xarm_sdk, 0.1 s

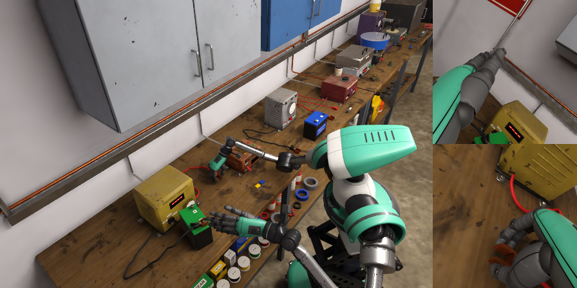R 596 -384 30, 0 0 -100, 85 53 0, 23, tips 16 27 124, 23 64 125, 6 65 125, -10 40 61, -21 40 55. L 543 139 375, 38 -91 -18, -91 -33 -25, 30, tips 56 -104 75, 27 -144 97, 5 -153 102, -17 -145 97, -39 -120 89. Camera 575 848 1197, 1 -80 -60, -100 5 -8
right.set_servo_cartesian([596.3, -384.2, 30.4, -180.0, -0.1, 122.3])
right.set_gripper_position(202)
right.move_thumb(15.8, 26.8, 123.9)
right.move_index(23.5, 63.7, 125.5)
right.move_middle(6.2, 65.5, 124.9)
right.move_ring(-9.9, 40.1, 60.8)
right.move_little(-20.7, 39.6, 55.2)
left.set_servo_cartesian([543.2, 139.3, 374.6, -125.6, -72.4, -122.8])
left.set_gripper_position(264)
left.move_thumb(55.9, -103.8, 74.5)
left.move_index(26.6, -143.7, 96.6)
left.move_middle(4.5, -153.3, 102.2)
left.move_ring(-17.5, -144.8, 97.1)
left.move_little(-39.3, -120.3, 88.6)

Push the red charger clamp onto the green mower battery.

right.set_servo_cartesian([598.4, -379.8, 67.0, -180.0, -0.1, 121.5])
right.set_gripper_position(70)
right.move_thumb(20.2, 65.6, 105.6)
right.move_index(20.3, 42.1, 117.2)
right.move_middle(5.1, 45.4, 115.9)
right.move_ring(-10.0, 40.7, 58.6)
right.move_little(-20.9, 39.6, 53.9)
left.set_servo_cartesian([543.0, 139.5, 374.5, -125.6, -72.4, -122.8])
left.set_gripper_position(266)
left.move_index(26.7, -144.0, 95.9)
left.move_middle(4.0, -153.4, 101.9)
left.move_ring(-17.5, -144.9, 97.0)
left.move_little(-40.4, -123.0, 84.8)
